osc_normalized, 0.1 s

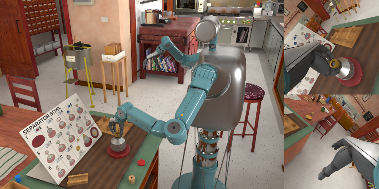R 486 -219 1130, 0 0 -100, 100 0 0, 96, tips 15 -12 123, 21 106 124, 4 106 125. L 468 372 940, 0 1 -100, -91 41 0, 41, tips 16 -18 124, 21 -75 126, 4 -74 125. Base. Camera -87 1302 1697, 36 -83 -44, -92 -39 -1

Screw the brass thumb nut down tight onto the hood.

[0.000, 0.000, 0.000, 0.000, 0.000, 0.000, -1.00, 0.000, 0.000, 0.000, 0.000, 0.000, 0.000, 0.000, 0.000, 0.000, 0.004, 0.004, 0.000, 0.001, 0.002, 0.302, 0.15, 0.000, 0.000, 0.000, 0.000, 0.000, 0.000, 0.000, 0.000, 0.000, 0.000, 0.000, 0.000]
